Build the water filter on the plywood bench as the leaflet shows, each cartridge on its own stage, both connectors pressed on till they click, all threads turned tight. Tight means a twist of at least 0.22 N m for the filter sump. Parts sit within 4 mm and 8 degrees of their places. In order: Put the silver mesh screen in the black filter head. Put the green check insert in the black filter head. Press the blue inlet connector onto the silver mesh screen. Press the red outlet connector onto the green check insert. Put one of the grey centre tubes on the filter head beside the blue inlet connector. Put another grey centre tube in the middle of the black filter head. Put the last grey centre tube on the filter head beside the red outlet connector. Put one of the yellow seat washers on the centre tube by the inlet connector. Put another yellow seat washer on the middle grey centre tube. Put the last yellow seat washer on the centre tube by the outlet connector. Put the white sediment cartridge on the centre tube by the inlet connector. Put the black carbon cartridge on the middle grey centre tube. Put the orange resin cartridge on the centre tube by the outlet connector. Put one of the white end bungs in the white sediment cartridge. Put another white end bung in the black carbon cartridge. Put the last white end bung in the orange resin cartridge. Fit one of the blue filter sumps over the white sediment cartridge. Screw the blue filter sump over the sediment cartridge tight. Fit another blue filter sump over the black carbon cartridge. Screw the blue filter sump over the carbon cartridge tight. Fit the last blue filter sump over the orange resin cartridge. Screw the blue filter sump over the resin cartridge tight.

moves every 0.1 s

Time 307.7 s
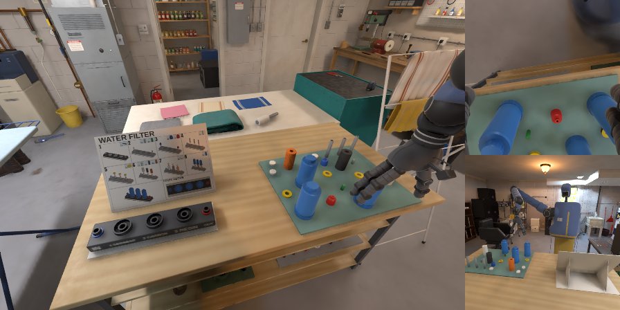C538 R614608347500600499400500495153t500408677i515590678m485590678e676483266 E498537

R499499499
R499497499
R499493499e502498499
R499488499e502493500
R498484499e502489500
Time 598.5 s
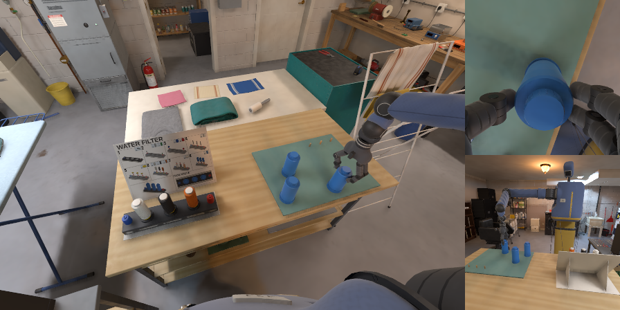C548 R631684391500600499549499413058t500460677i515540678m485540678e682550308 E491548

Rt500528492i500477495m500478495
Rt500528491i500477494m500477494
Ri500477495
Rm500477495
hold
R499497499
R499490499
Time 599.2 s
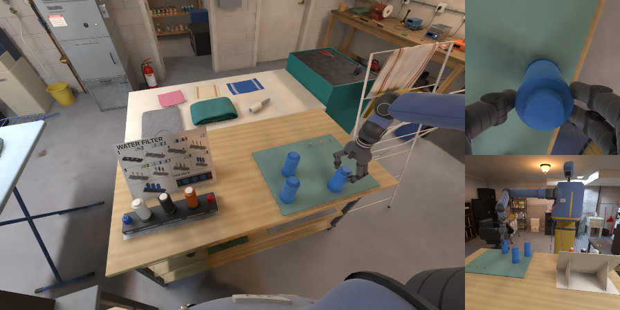C548 R631684391500600499549499413057t500461676i515540678m485539678e682550308 E491548

R498482499
R497472498500499500500
R494463497500498500500
R486456496500496500500
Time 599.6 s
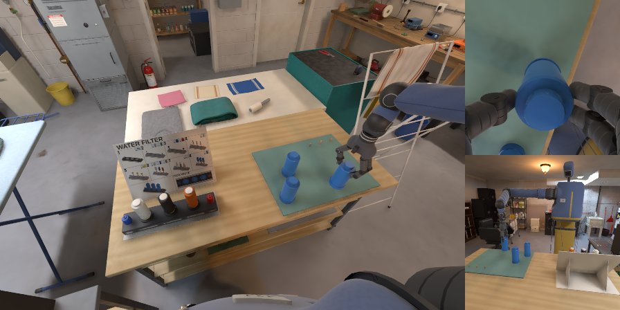C548 R630673391500600500550500414057t500461676i515540678m485539678e684549305 E491548

R478452495500493500500
R470454494499490499500e496487508
R464459493499488499500e493485513
R457465492499485500500
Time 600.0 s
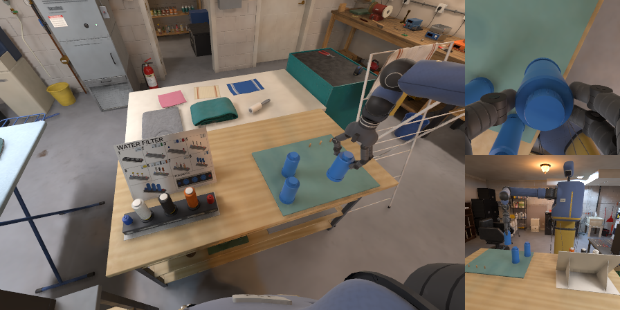C548 R619654388500600500562500421057t500461676i515540678m485539678e683544306 E491548

R453471490499484500500
R451475489499483500500
R448479489499482500500e485486526
R447483490499482500500e481476529
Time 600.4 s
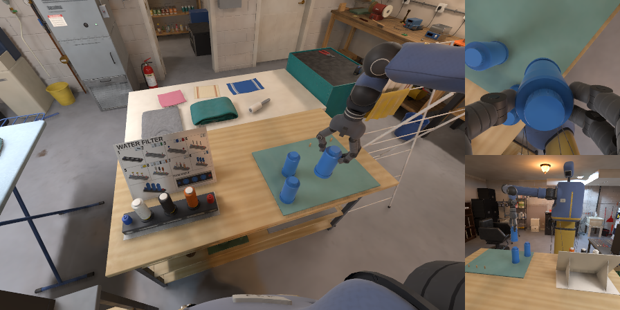C548 R598643384501600500580500440057t500461676i515540678m485539678e678538316 E491548

R446486489499482500500e476465531
R446489488499482500500e474470531
R446490488500481501500e474479529
R447493488499481501500
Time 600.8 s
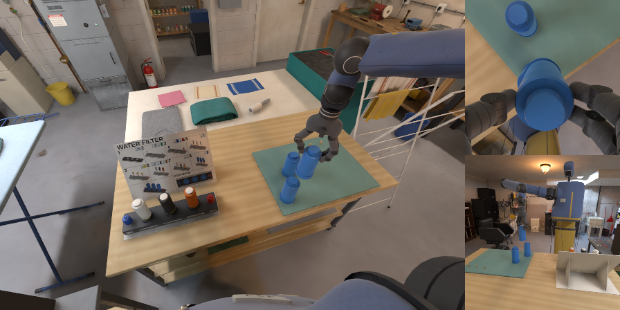C548 R575639379501600500593499464057t500461676i515540678m485539678e666525330 E491548

R447494488499482501500
R447495489500482501500e466489532
R447494489500482501500e464488531
R446494488500481501500e461491531
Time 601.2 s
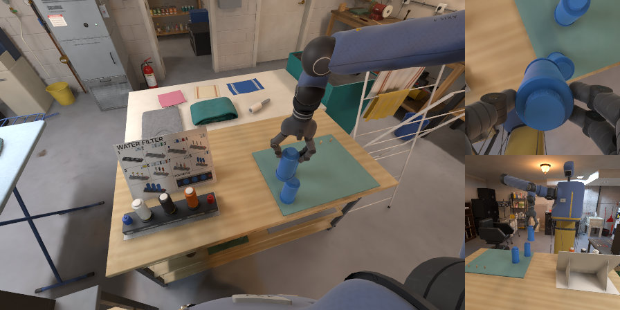C548 R555637375501600500599499488057t500461676i515540678m485539678e649518346 E491548

R447495488500482500500e461492530
R447495488499482501500e460492528
R446495488499481501500e458492527
R447494489500482501500e456493525
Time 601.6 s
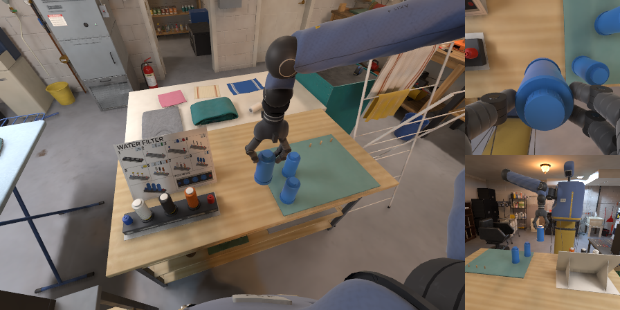C548 R529636370501600500598499520057t500461676i515540678m485539678e629513360 E491548

R448495489500482501500e456493522
R448495488500482501500
R447494488500482500500
R447494488500482500500
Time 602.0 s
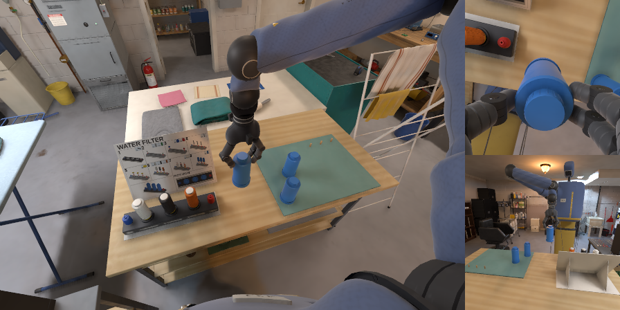C548 R507634365501600500589499546057t500461676i515540678m485539678e606509370 E491548

R447495488500482501500e452497515
R448495488500482501500e452495512
R448494489500482501500e451494509
R447494488500482501500
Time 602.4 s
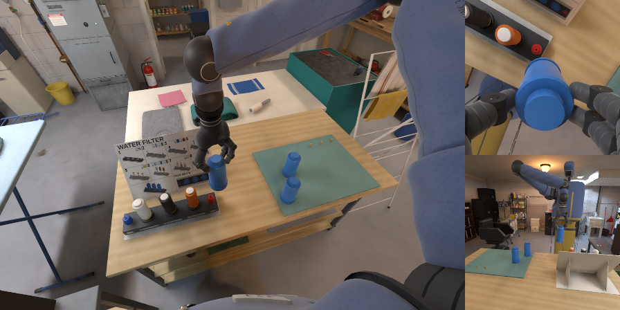C548 R484632360501600500572499569057t500461676i515540678m485539678e582506375 E491548

R448495488500482500500
R447495488500482500500
R447495489500482501500
R448495489500482501500e453497499
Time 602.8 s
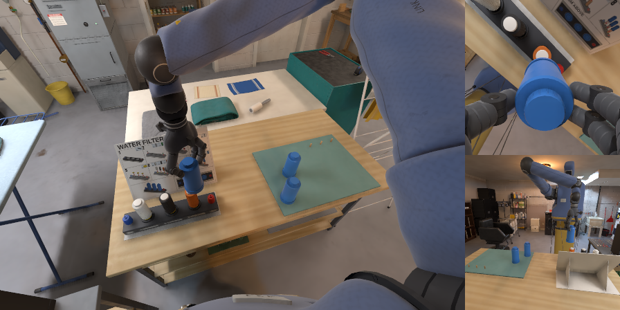C548 R461630356501600500550500587057t500461676i515540678m485539678e559505377 E491548

R449495488500482501500e452495496
R447494488501482501500
R447494488501482501500
R447496488500482500500
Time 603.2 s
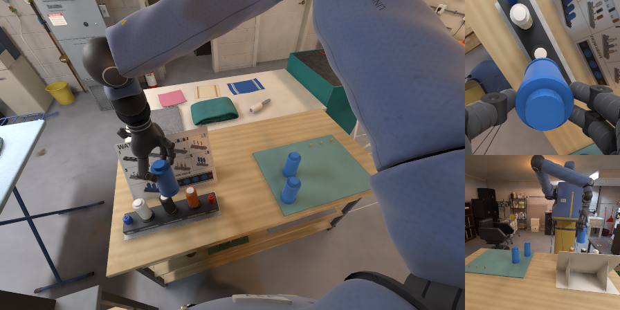C548 R439629351500600500524500597057t500461676i515540678m485539678e536502374 E491548

R449499488500482500500
R451505489500483501500
R457512490500485501500
R470519493501490501500
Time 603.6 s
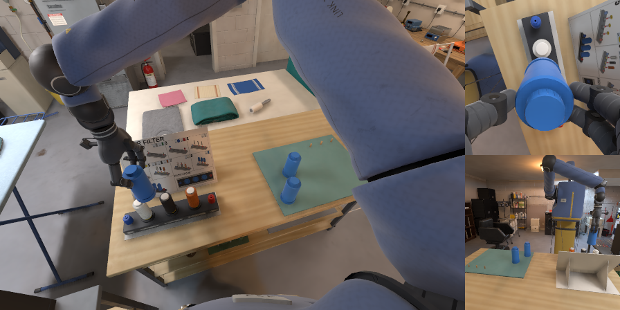C548 R418631347501600499498501600057t500461676i515540678m485539678e515504369 E491548

R483521496501494501500
R493516498
R499509499
R501504499
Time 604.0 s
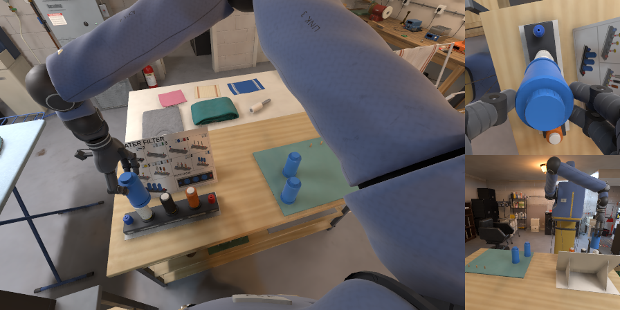C548 R413639346500600500493500600057t500461676i515540678m485539678e509509369 E491548

hold
hold
hold
hold
hold
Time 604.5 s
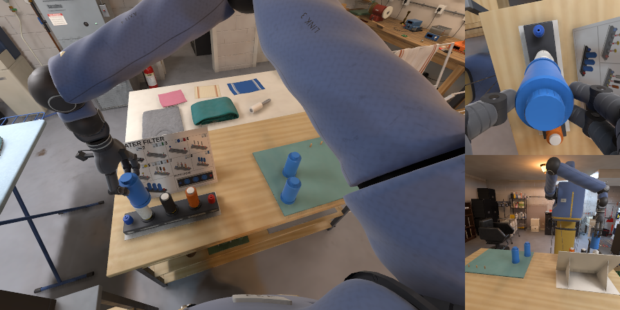C548 R413639346500600500493500600057t500461676i515540678m485539678e509509369 E491548

R501499499
hold
hold
hold
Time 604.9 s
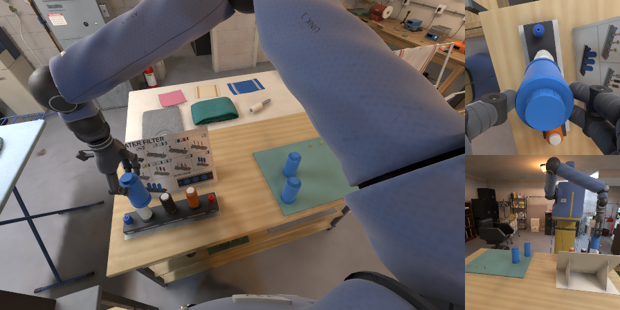C548 R413640346500600500493500600057t500461676i515540678m485539678e510509369 E491548

R495502498
R490506497
R487508497
R487509497501499500500
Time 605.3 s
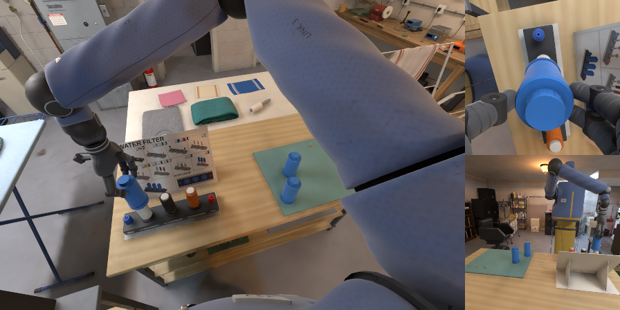C548 R410642346500600500493500600057t500461676i515540678m485539678e506511368 E491548

R492514498
R498519498
R500525499
R500528499
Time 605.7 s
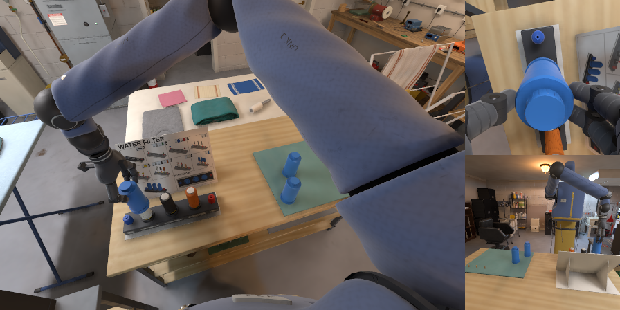C548 R408653345500600501492499600057t500461676i515540678m485539678e502517368 E491548

R500530499
R501530499
R500529498
R500526499
